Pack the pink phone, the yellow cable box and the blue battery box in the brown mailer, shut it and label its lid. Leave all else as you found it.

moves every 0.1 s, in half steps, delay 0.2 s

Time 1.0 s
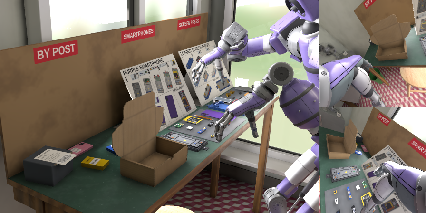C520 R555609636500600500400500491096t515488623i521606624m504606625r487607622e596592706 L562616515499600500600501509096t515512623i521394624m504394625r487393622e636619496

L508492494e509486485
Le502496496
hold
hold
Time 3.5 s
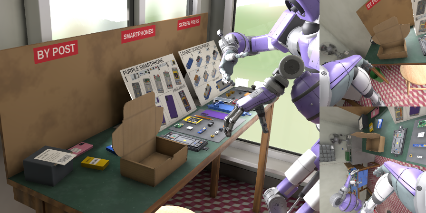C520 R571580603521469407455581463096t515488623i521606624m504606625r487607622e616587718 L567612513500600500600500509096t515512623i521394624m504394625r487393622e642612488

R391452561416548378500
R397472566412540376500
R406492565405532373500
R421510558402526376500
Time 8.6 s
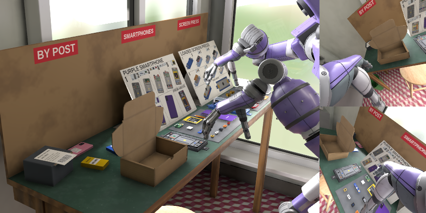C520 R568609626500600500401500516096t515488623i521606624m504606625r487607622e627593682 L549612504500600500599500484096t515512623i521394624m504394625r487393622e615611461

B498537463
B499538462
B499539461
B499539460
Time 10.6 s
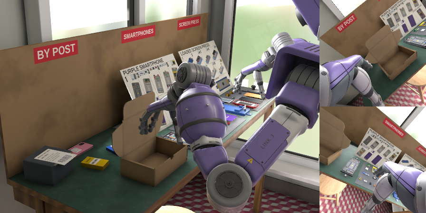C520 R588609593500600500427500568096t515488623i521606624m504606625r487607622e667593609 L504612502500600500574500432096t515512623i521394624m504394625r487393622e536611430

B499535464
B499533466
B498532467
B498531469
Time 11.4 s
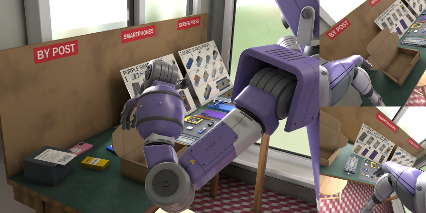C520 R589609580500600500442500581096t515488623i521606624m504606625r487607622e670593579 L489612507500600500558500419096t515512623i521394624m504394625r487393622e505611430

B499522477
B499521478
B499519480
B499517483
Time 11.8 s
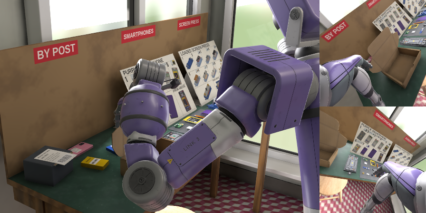C520 R589609574500600500449500586096t515488623i521606624m504606625r487607622e669593565 L483612510500600500551500414096t515512623i521394624m504394625r487393622e492611432

B499515485
B499513487
B499511489
B500509491
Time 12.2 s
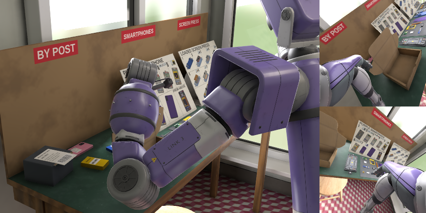C520 R589609571500600500453500588096t515488623i521606624m504606625r487607622e668593558 L479612512500600500547500412096t515512623i521394624m504394625r487393622e485611434

B500507493
B500504495
B500502498
hold
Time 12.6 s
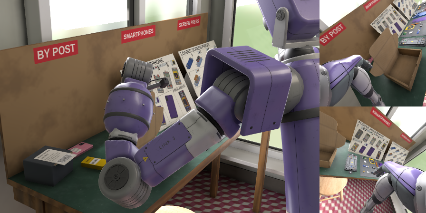C520 R588609569500600500456500590096t515488623i521606624m504606625r487607622e668593555 L478612514500600500545500410096t515512623i521394624m504394625r487393622e482612435

hold
hold
L488502507502496499500t500495501i500505501m500506500r500506500e492486493
L471502518502492496500t500489501i500511501m500511500r500511500e484474492
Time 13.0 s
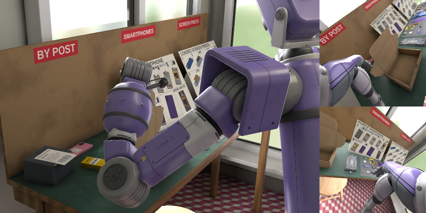C520 R588609569500600500456500590096t515488623i521606624m504606625r487607622e668593555 L478612514500600500544500410096t515512623i521394624m504394625r487393622e482612435

L446504531505486494500t500489501i500512501m500512500r500512500e483478508
L427506546508480491500t500487500i500512500m500512500r500512500
L416510555508476491500t500488500i500511500m500512500r500512500
L417514559507476490500t500489501i500505501m500503500r500506500
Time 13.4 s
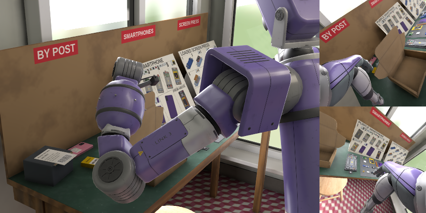C520 R588609569500600500456500590096t515488623i521606624m504606625r487607622e668593555 L469613519504600503551500414081t515501624i521406626m504405625r488405622e479608434

L422524565510476490500t500498500i500501500m500501500r500501500
L431534571508478491500t500499500i500499500m500501500r500502500
L443546577505484494500t501485498i500509499m500507499
L454554581505490496500t500500499i500500499m500502500r500502500
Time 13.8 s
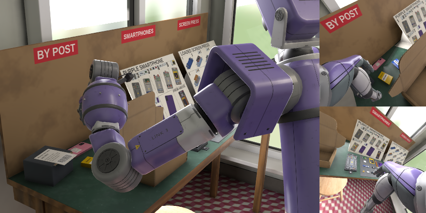C520 R588609569500600500456500590096t515488623i521606624m504606625r487607622e668593555 L451618534512599510567500425065t515492625i521413626m504412625r488412622e478608448

L462558582503494500500t500496500i500502500m500502500r500501500
L467560581t499508500i500498500
L469560582
L471560580t500504500
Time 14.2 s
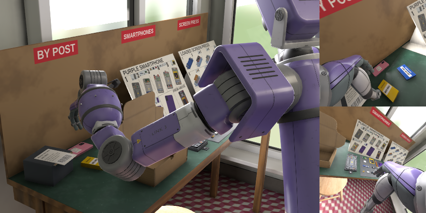C520 R588609569500600500456500590096t515488623i521606624m504606625r487607622e668593555 L442630551513598511570499429056t515487624i521416625m504415625r488415622e480610464

L471558580
L474554575
L479542559
L488524537
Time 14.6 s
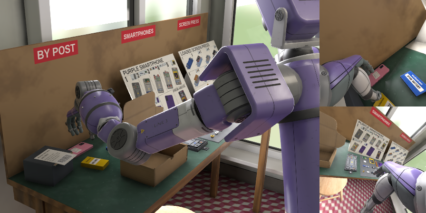C520 R588609569500600500456500590096t515488623i521606624m504606625r487607622e668593555 L436641565513598511570499429060t515491624i521416625m504416625r488415622e483608476

L495512519
hold
hold
hold
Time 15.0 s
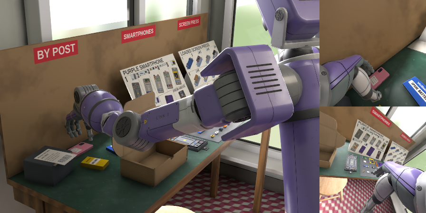C520 R588609569500600500456500590096t515488623i521606624m504606625r487607622e668593555 L434646572512599512570500429060t515491624i521416625m504416625r488415622e485603487

hold
Le491492492
Le482482486
Le478476484
Le478476484
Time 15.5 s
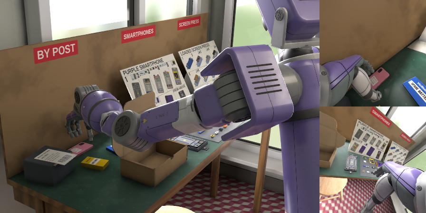C520 R588609569500600500456500590096t515488623i521606624m504606625r487607622e668593555 L434646572512599512570500429060t515491624i521416625m504416625r488415622e485603486

L500500500e477474487
Le480474490
Le483472491
Le484472492
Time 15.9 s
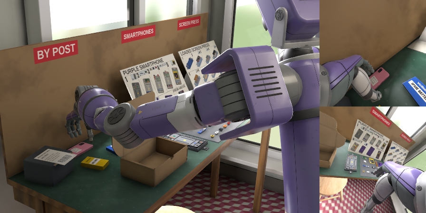C520 R588609569500600500456500590096t515488623i521606624m504606625r487607622e668593555 L434646572512599512570500429060t515491624i521416625m504416625r488415622e479596482

Le485470494
Le486472495
Le488470497
Le490470500
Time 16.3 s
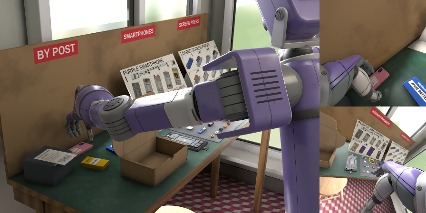C520 R588609569500600500456500590096t515488623i521606624m504606625r487607622e668593555 L434646572512599512570500429060t515491624i521416625m504416625r488415622e476590481

Le493474500
hold
hold
hold
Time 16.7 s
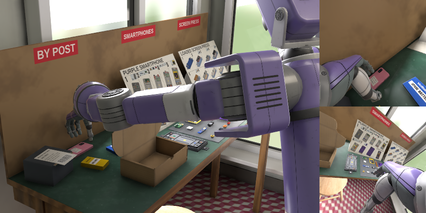C520 R588609569500600500456500590096t515488623i521606624m504606625r487607622e668593555 L434646572512599512570500429060t515491624i521416625m504416625r488415622e474586481

L500514503
L499528506
L497544510
L496550511
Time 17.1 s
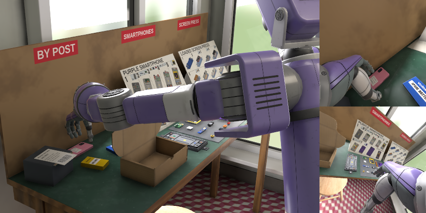C520 R588609569500600500456500590096t515488623i521606624m504606625r487607622e668593555 L434648573512599512570500429060t515491624i521416625m504416625r488415622e475586482

L498546507
L498530504
L498520501
L501518502
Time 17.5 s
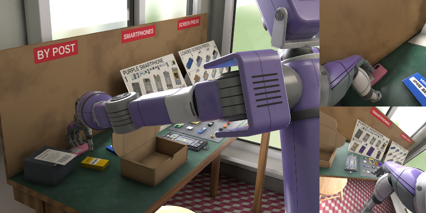C520 R588609569500600500456500590096t515488623i521606624m504606625r487607622e668593555 L433657574513599512570500429060t515491624i521416625m504416625r488415622e479591488

L506510495
L515506491
L522506486
L525506483e479496463
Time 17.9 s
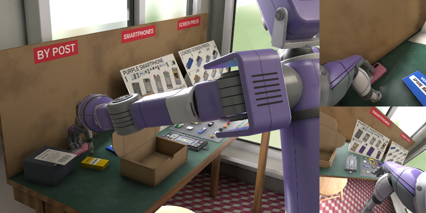C520 R588609569500600500456500590096t515488623i521606624m504606625r487607622e668593555 L434659574512599513570501429061t515491624i521416625m504414625r488415622e479592487

L524506482m500502501e482494466
L521506484e486496473
L514506489m500503501e493500485
Le498500494
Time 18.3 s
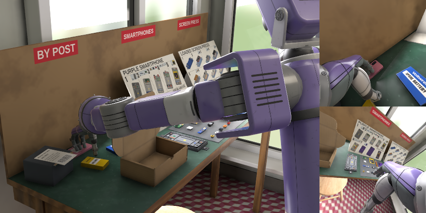C520 R588609569500600500456500590096t515488623i521606624m504606625r487607622e668593555 L439659571511599513570501429061t515491624i521416625m504413625r488415622e476591480

Lm500504500
Lm500504500
L503506498t500503500i500497500m499501500r500497500
L502496499t500508500i500491500m499495501r500492500
L500486500t500514500i500486500m499487501r500487500
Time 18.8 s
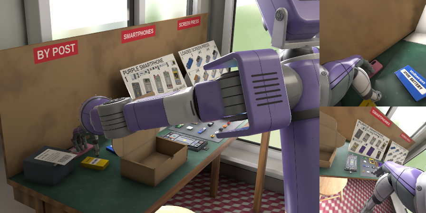C520 R589609569500600500456500590096t515488623i521606624m504606625r487607622e668593555 L439659571511599513570501429061t515491624i521416625m504414625r488415622e475591479

L492482503502492499500t500517499i500483499m500480499r500483500
L488488507503484500500t500514499i500487499m500484499r500489500
L486496508501482502500r500492500
L486500508501482502500m500498500r500496500
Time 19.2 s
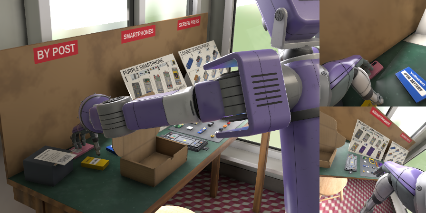C520 R588609569500600500456500590096t515488623i521606624m504606625r487607622e668593555 L439657571512598513572501430088t515504624i521402625m503402626r488402622e475590479

L483500508500482500500
L485502509501482502500
L487500510501484502500
L488502507501486502500
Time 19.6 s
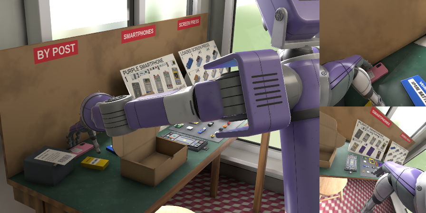C520 R588609569500600500456500590096t515488623i521606624m504606625r487607622e668593555 L435656573509598515581501441096t515512623i521395624m503393625r487393622e476590483

L491500505501490502500
hold
hold
hold
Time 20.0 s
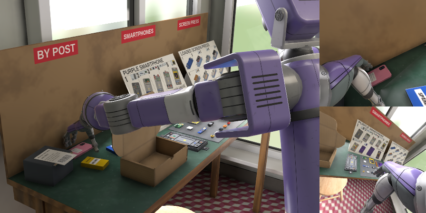C520 R588609569500600500456500590096t515488623i521606624m504606625r487607622e668593555 L433657574507598517586503450096t515512623i521395624m503393625r487393622e478591486

hold
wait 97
L497506502
L494514505
L494518505
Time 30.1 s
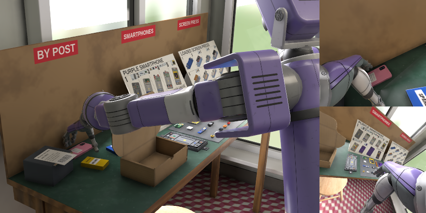C520 R588609569500600500456500590096t515488623i521606624m504606625r487607622e668593555 L432657574506598517586503450096t515512623i521395624m503393625r487393622e478591486

L495516504
L498516501
L500516500
hold
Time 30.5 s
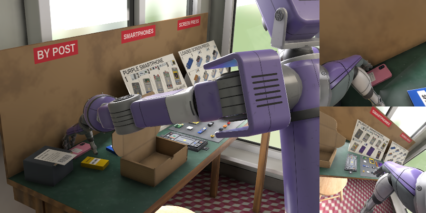C520 R588609569500600500456500590096t515488623i521606624m504606625r487607622e668593555 L431661575507598517586503450096t515512623i521395624m503393625r487393622e481593490

hold
Lm501500500
hold
hold
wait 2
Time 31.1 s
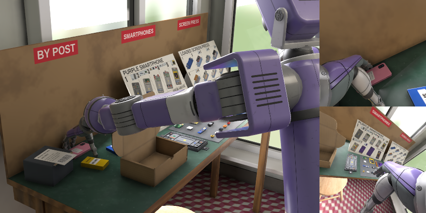C520 R588609569500600500456500590096t515488623i521606624m504606625r487607622e668593555 L431662575506598517586503450096t515512623i521395624m504394626r487393622e482593490

Lm500501500
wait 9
Lm500500501
hold
hold
L500502500
hold
hold
hold
L500502500499500498500m499500499
hold
hold
hold
hold
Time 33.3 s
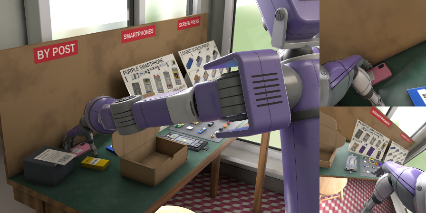C520 R588609569500600500456500590096t515488623i521606624m504606625r487607622e668593555 L431662575507598517586503450096t515512623i521395624m504394625r487393622e482593490

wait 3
Lt500495501i500504501m500502500r500501500
Lt500490501i500508501m500506500r500505500
Lt500491501i500505501
Lt500493500i500500501m500507500r500504500
Lt500494500m500507501r500504500
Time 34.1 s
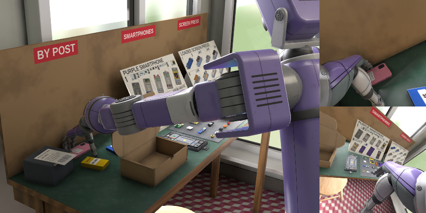C520 R588609569500600500456500590096t515488623i521606624m504606625r487607622e668593555 L431662575507598517586503450092t515505624i521400625m504396625r487396622e482593490

Lt500493500m500507501r500504500
Lt500493500m500506501r500504500
Lt500492500m500506500r500504500
Lt500492500r500504500
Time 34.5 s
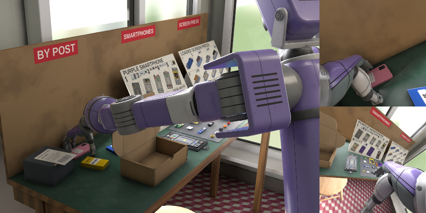C520 R588609569500600500456500590096t515488623i521606624m504606625r487607622e668593555 L431662575507598517586503450083t515498624i521398625m504401625r488401622e482593490

Lt500492500m500505500r500504500
Lt500493500m500506500r500504500
Lt500494500r500504500
Lt500495500m500505500r500504500
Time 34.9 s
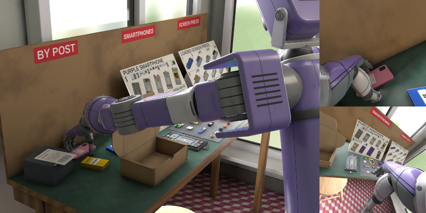C520 R588609569500600500456500590096t515488623i521606624m504606625r487607622e668593555 L431662575507598517586503450073t515490624i521398625m504406625r488406622e482593490

Lm500505500r500504500
Lm500505500r500504500
Lt499498500m500505500r500505500
Lm500505500r500505500
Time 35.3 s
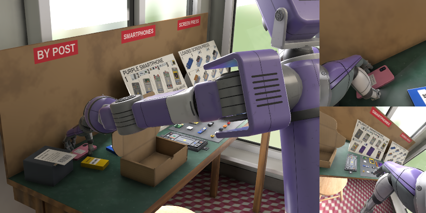C520 R588609569500600500456500590096t515488623i521606624m504606625r487607622e668593555 L431662575507598517586503450067t516486624i521398625m504409625r488410622e482593490

Lt500498500m500505500r500505500
Lt500502500m500505500r500501500
Lt500501500i500501500m500500501r500496500
Lt500496500i500504501m500501500
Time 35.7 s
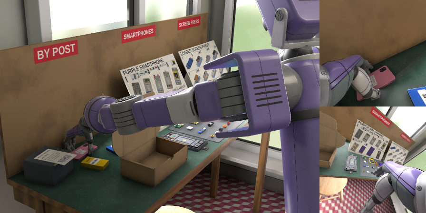C520 R588609569500600500456500590096t515488623i521606624m504606625r487607622e668593555 L431662575507598517586503450064t515485624i521398625m504414625r488415622e482593490

Lt500490499i500506501m500501500
Lt500488499i500507502m500502500r500501500
Lm500503500r500501500
Li500504500m500505500
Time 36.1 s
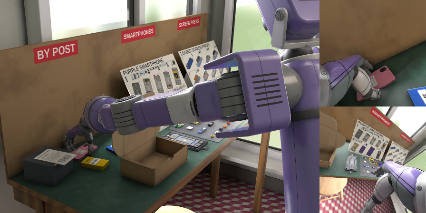C520 R589609569500600500456500590096t515488623i521606624m504606625r487607622e668593555 L431662575507598517586503450062t516485624i521402626m504414625r488411622e482593490

Lm500506500r500501500
hold
Lt499491499m500507500
hold
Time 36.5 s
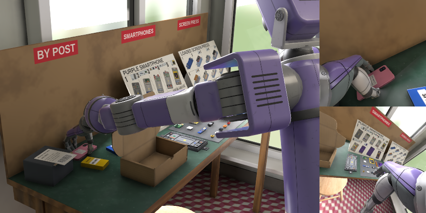C520 R589609569500600500456500590096t515488623i521606624m504606625r487607622e668593555 L431662575507598517586503450057t516482624i521408627m504413625r488413622e482593490

hold
L500486500
L502466499
L511440494i500501500m501509499r500502500
L525424486e459462450
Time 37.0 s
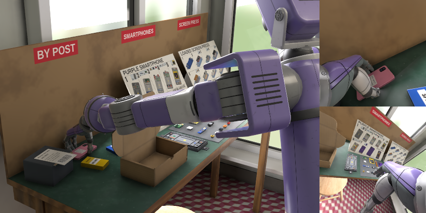C520 R588609569500600500456500590096t515488623i521606624m504606625r487607622e668593555 L431660575507598517586503450056t516482624i521408627m503413625r488413622e481593490

L540412477e458456439
L551408468e461458436
L556406467e469462443
L556406467e475462451
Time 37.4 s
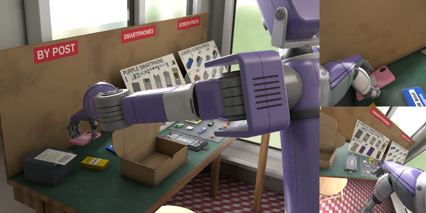C520 R588609569500600500456500590096t515488623i521606624m504606625r487607622e668593555 L439641571506598517587503450056t516482624i521409627m504413626r488413622e472583476

L557404466
L557406466
L557404466
L557406466
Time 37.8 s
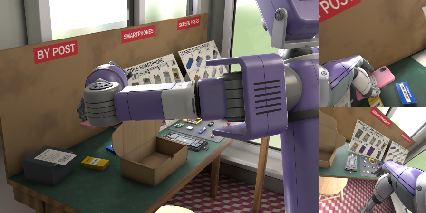C520 R588609569500600500456500590096t515488623i521606624m504606625r487607622e668593555 L451621563506598517587503450056t516482624i521409627m504413626r488413622e467576466

L558404468
L557406469e497462492
L557406469e498460494
L560410467e499466498
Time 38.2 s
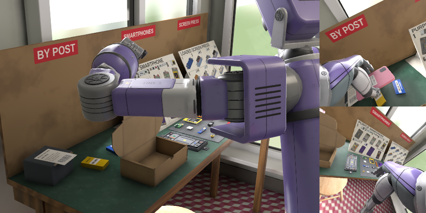C520 R588609569500600500456500590096t515488623i521606624m504606625r487607622e668593555 L463601556506598517587503450056t516482624i521409627m504413626r488413622e466569462

L573432467e500472503
L587462469
L595504475
L597542481
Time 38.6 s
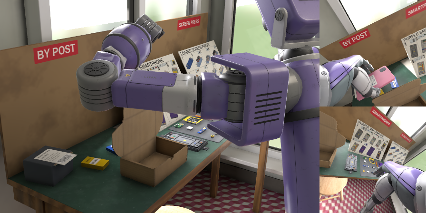C520 R588609569500600500456500590096t515488623i521606624m504606625r487607622e668593555 L478587549506598517587503450056t516482624i521409627m504413626r488413622e466563463

L596562484
L592568485t499490498
L573578490499502498500
L550592497e511538524
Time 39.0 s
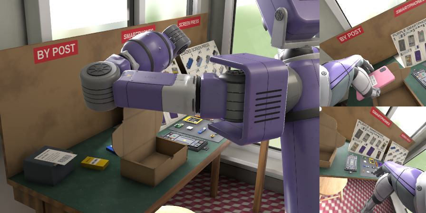C520 R588609569500600500456500590096t515488623i521606624m504606625r487607622e668593555 L499598545506598517586503450056t516482624i521409627m504413626r488413622e467568469

L524604505498504497500e508544507
L501608512498506497500e504544492
L488608514498506497500e505546486
L487600513499504498500e504540489
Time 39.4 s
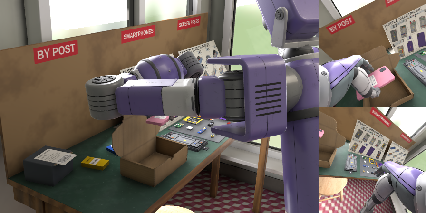C520 R588609569500600500456500590096t515488623i521606624m504606625r487607622e668593555 L505617545508598516585501448056t516482624i521409627m504413626r488413622e469575472

L490578510499504498500e505530494
L493552508e505520496
L495524504e503510498
Le500502500
